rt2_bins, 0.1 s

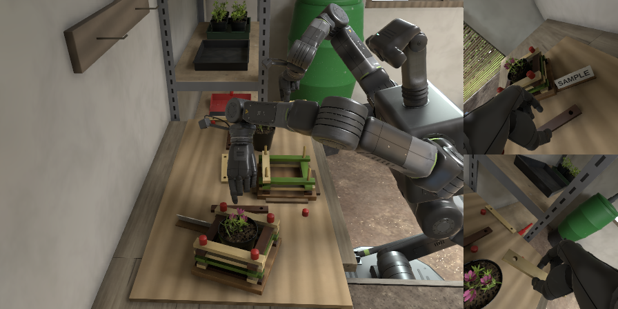R 428 -234 162, 0 1 -100, 15 -99 -1, 7, tips 15 33 124, 16 64 125, 7 45 63, -10 42 56, -22 42 51. L 591 169 72, 0 0 -100, -2 -100 0, 21, tips 15 -22 124, 15 -72 126, 6 -43 74, -10 -40 66, -22 -39 60. Base. Camera 564 981 709, 4 -85 -53, -100 -3 -2

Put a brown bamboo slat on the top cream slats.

0 125 146 129 128 128 151 255 128 128 128 128 128 128 128 128 128 128 128 128 128 128 128 128 128 128 128 128 128 198 128 128 128 128 128 128 128 128 128 128 128 128 128 128 128 128 128 128
